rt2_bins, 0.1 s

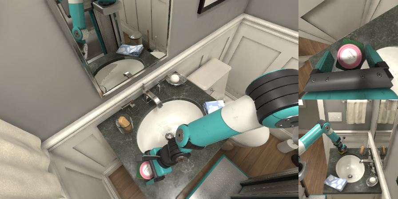R 581 399 923, 23 60 -76, 93 -36 0, 86. Camera 485 437 1567, 46 -34 -82, -65 -76 -4

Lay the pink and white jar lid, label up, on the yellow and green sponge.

0 124 120 143 131 126 128 21
